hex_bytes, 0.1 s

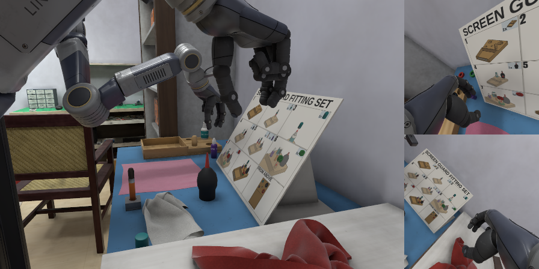R 70 36 356, 18 98 9, 87 -20 44, 40, tips 15 19 124, 24 74 125, 6 74 125, -10 40 66, -21 39 59. L 39 159 835, 0 100 0, -59 0 -81, 36, tips 15 -21 125, 23 -72 126, 6 -72 125, -10 -40 66, -21 -39 60. Base. Camera 310, 0 23 97, 100 0 0

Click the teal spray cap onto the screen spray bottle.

8008008008008008009568008008008008008008008008008008008008008008008EB8FF80A8067FE80B9F2800800800800800800800800800800800800800800800800800800
